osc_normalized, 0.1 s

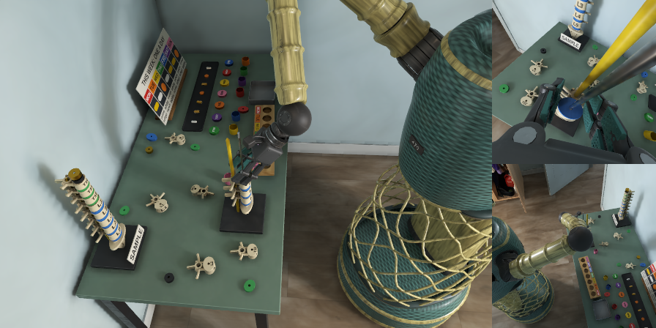R 682 -103 231, 64 -10 -76, -14 -99 1, 44. Base. Camera 800 554 1063, -13 -63 -77, -96 28 -7

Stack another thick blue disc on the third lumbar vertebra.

[0.000, 0.001, -0.006, 0.000, 0.000, 0.000, 0.37, 0.000, 0.000, 0.000]
